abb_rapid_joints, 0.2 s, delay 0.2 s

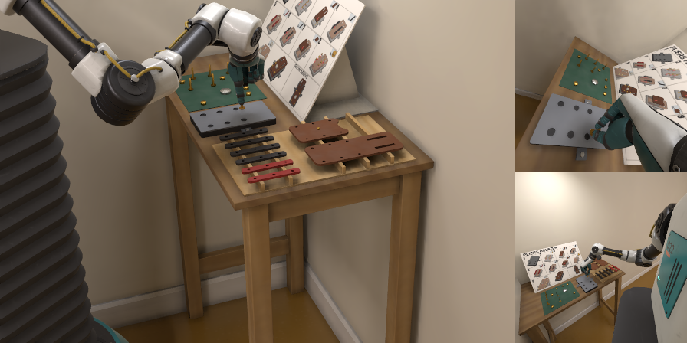R joints 4 46 102 64 -69 -28, 446 -385 67, 0 0 -100, 81 58 0, 0, tips 15 36 125, 17 52 126, 6 44 71, -10 41 63, -22 39 57. Torso joints 438. Base. Camera -893 -1463 851, 69 53 -50, 60 -80 -4
MoveAbsJ [4.3,45.7,101.7,63.6,-69.3,-28.3], vmax, fine, tool0;
g_MoveTo 0.0;
Set_thumb [14.7,36.1,125.0];
Set_index [16.5,51.9,125.7];
Set_middle [6.1,43.7,70.5];
Set_ring [-10.0,40.8,62.7];
Set_little [-21.7,39.3,56.7];
Set_torso [437.6];
Set_base [0.0,0.0,0.0];

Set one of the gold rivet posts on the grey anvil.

MoveAbsJ [3.2,44.9,99.0,63.8,-67.2,-31.4], vmax, fine, tool0;
Set_thumb [15.2,41.4,124.5];
Set_index [16.3,52.3,124.9];
Set_middle [6.1,43.7,70.8];
Set_ring [-10.0,40.5,62.7];
Set_little [-21.0,39.3,57.0];
